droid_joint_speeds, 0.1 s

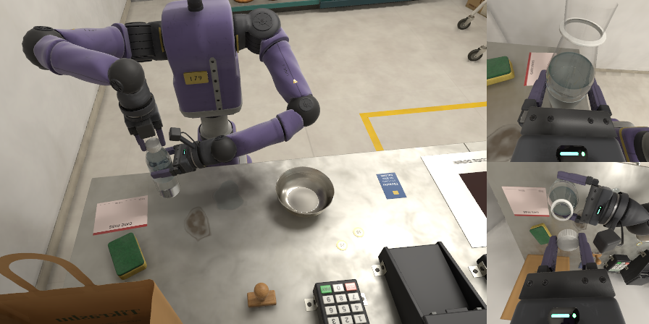R joints 127 43 -109 110 -66 86 -131, 333 -121 228, 1 1 -100, -24 97 1, 32. L joints 65 26 -90 101 124 -18 -65, 301 -137 117, -7 -96 -26, -100 7 0, 60. Torso joints 389. Camera 869 67 766, -64 2 -76, 8 100 -5

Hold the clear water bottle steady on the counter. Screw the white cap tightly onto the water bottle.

[0.03, 0.15, 0.10, 0.20, 0.02, 0.09, -0.35, 0.64, -0.01, 0.00, 0.01, -0.01, 0.00, -0.01, -0.01, 0.23, 0.000]
